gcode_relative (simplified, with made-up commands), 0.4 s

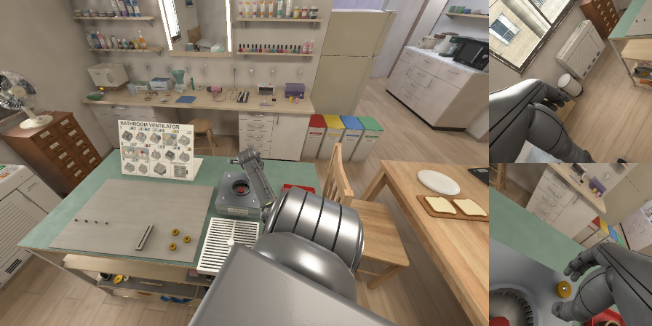R 339 -633 142, 0 -1 -100, 10 -100 1, 38, tips 12 14 105, 20 64 106, 6 64 105, -8 34 55, -19 34 49. L 384 414 421, 0 0 -100, -100 0 0, 81, tips 13 10 103, 18 -89 104, 3 -90 105, -11 -90 102, -24 -88 86. Base. Head -62 42. Camera 90 -74 757, 34 -66 -67, -89 -46 0

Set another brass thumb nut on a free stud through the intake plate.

T1 G91 G1 X37.5 Y69.3 Z-2.4 A0.3 B-0.2 C16.0 S37.9
